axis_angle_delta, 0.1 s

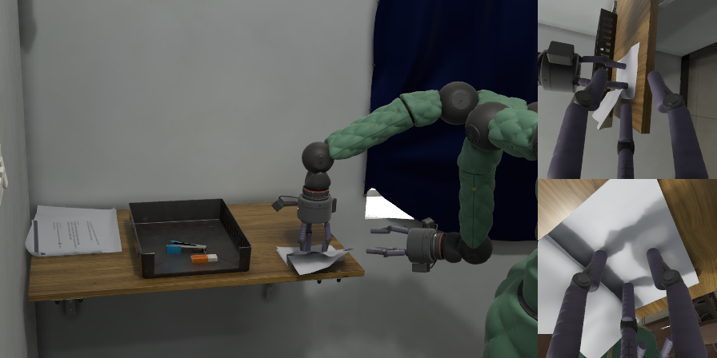R 618 68 863, 1 -1 -100, 68 -73 1, 49. L 485 -12 892, 98 5 -19, -10 -70 -71, 49. Camera -119 1610 1591, 47 -83 -30, -86 -50 4

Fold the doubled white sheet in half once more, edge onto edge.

right position: -1.6 1.5 -0.6; rotation: 0.01 0.11 0.99 0.5
left position: -3.1 2.1 -0.3; rotation: 0.62 -0.09 -0.78 12.8
